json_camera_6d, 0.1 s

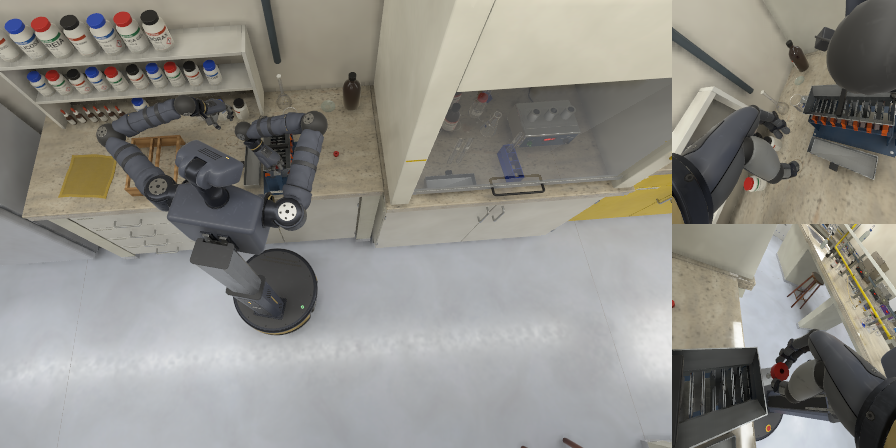R -262 -250 1631, -1 36 93, 84 51 -19, 22, tips 15 27 124, 24 64 125, 7 63 125, -10 42 56, -22 42 51. L -465 -423 1562, 1 36 93, -64 72 -27, 46, tips 15 -16 124, 24 -77 126, 7 -77 125, -10 -40 66, -21 -39 60. Base. Camera 1690, -1 -36 -93
{"right": {"position": [-0.262, -0.250, 1.631], "rotation": [0.543, -0.784, 0.302, 0.840, 0.508, -0.190], "gripper": 0.022, "thumb": [0.015, 0.027, 0.124], "index": [0.024, 0.064, 0.125], "middle": [0.007, 0.063, 0.125], "ring": [-0.010, 0.042, 0.056], "little": [-0.022, 0.042, 0.051]}, "left": {"position": [-0.465, -0.423, 1.562], "rotation": [0.765, 0.600, -0.236, -0.644, 0.716, -0.270], "gripper": 0.046, "thumb": [0.015, -0.016, 0.124], "index": [0.024, -0.077, 0.126], "middle": [0.007, -0.077, 0.125], "ring": [-0.010, -0.040, 0.066], "little": [-0.021, -0.039, 0.060]}, "base": [0.000, 0.000, 0.000]}

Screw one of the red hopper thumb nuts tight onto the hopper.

{"right": {"position": [-0.262, -0.246, 1.642], "rotation": [0.542, -0.783, 0.306, 0.840, 0.510, -0.186], "gripper": 0.007, "thumb": [0.017, 0.041, 0.121], "index": [0.023, 0.057, 0.123], "middle": [0.006, 0.057, 0.123], "ring": [-0.010, 0.042, 0.056], "little": [-0.021, 0.041, 0.051]}, "left": {"position": [-0.464, -0.423, 1.562], "rotation": [0.765, 0.600, -0.236, -0.644, 0.715, -0.270], "gripper": 0.046, "thumb": [0.015, -0.016, 0.124], "index": [0.024, -0.077, 0.126], "middle": [0.007, -0.077, 0.125], "ring": [-0.010, -0.040, 0.066], "little": [-0.021, -0.039, 0.060]}, "base": [0.000, 0.000, 0.000]}
